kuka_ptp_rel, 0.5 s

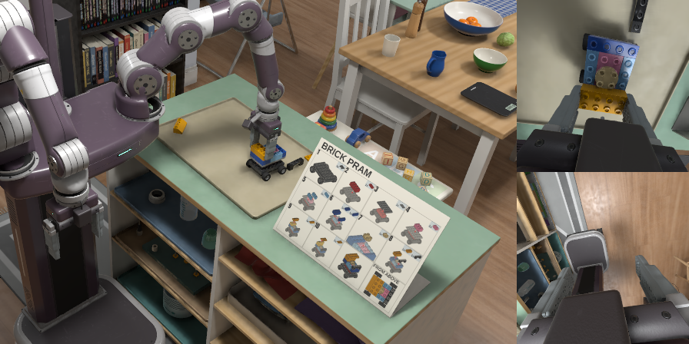R joints 1 -3 31 115 -2 36 0, 347 -221 267, 0 0 -100, 0 -100 0, 94. L joints 68 45 19 100 0 18 16, 204 517 99, -1 0 -100, 99 -11 -1, 62. Torso joints 782. Base. Camera 1258 -732 1283, -51 60 -61, 70 70 11

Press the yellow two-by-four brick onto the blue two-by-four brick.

L: PTP_REL {A1 0.02, A2 -0.32, A3 0.00, A4 0.25, A5 0.02, A6 0.07, A7 -0.04}
L: GRIP(52.4)
